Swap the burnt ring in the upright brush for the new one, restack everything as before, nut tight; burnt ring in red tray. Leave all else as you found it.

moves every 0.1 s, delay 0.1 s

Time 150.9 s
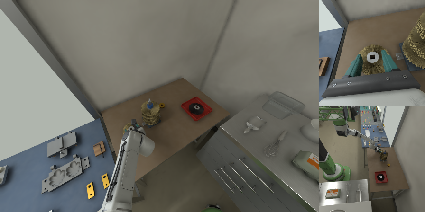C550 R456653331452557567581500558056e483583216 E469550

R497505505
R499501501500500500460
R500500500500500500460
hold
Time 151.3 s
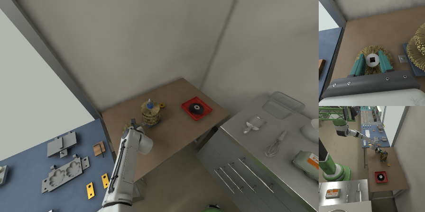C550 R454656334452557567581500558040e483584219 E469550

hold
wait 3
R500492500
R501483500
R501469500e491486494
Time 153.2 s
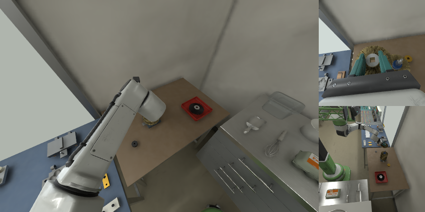C550 R469597343453558567582500557039e468555226 E469550

R538502525
R529506519
R519505512
R509503505
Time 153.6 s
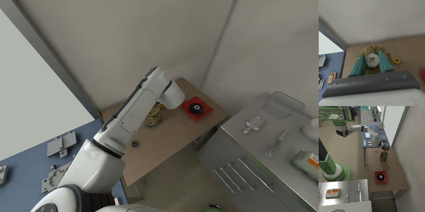C550 R484596353453558567582500558039e469559241 E469550

hold
hold
R500504499
R500510499500501500500
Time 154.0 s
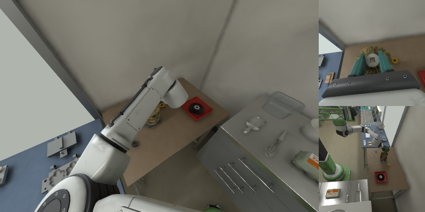C550 R486597354453557567582500558039e470560244 E469550

R500517499
R500521500
R500524500
R500524500
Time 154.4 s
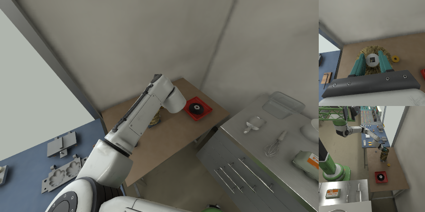C550 R486605354454558567582500557039e471563243 E469550

R500520500
R500514499
R500506499
hold
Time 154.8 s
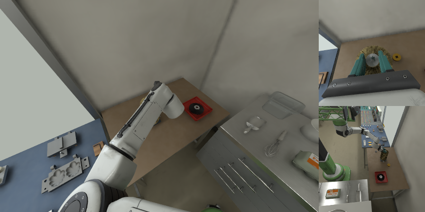C550 R486613354454557568582500557039e473567242 E469550

hold
R500500500500500500517
hold
hold
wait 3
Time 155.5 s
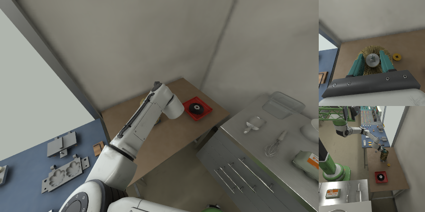C550 R486613354454557567582500557050e473568242 E469550

hold
hold
R503497497
R506492491
R513488485
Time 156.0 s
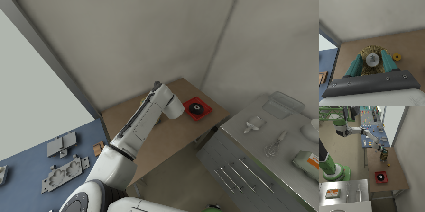C550 R486613354454557568582500557056e473568242 E469550

R521487481e501503493
R531492482500499500510
R541502488500498500500
R547512496500498500500
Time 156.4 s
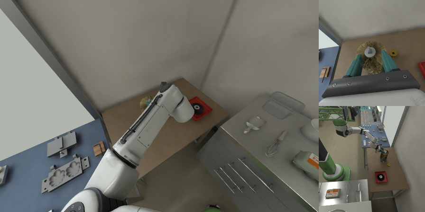C550 R495608347453557567582500557056e473569239 E469550

R547519502500498501500
R539525509500498501500
R525531520500497500500
R510536529e522521523
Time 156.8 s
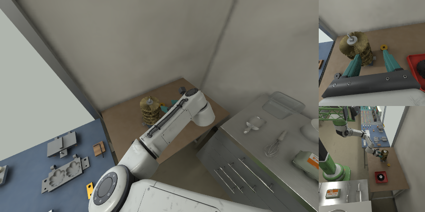C550 R513616347451557566580500559066e481579251 E469550

R499538535500498500500
R493539538500498500500
R491539540500498500500
R490539539
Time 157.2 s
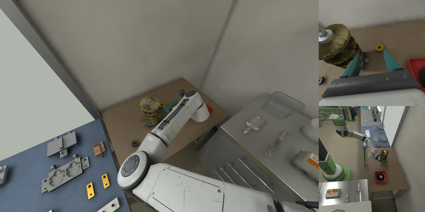C550 R515632361448557564578500563066e490586261 E469550

R490538538500499500500
R491532533
R494522524501499499500
R496512513
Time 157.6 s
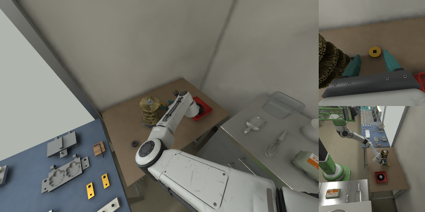C550 R511648377447557562577501564066e499589272 E469550

R498505506
R499500502500500500500
hold
hold
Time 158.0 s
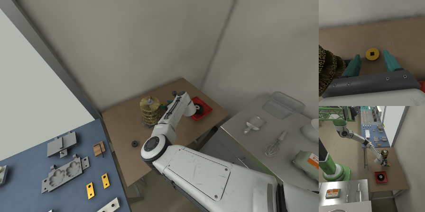C550 R510651381447557562576500565066e501590275 E469550

hold
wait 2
R498503502
R495508506
R491513511
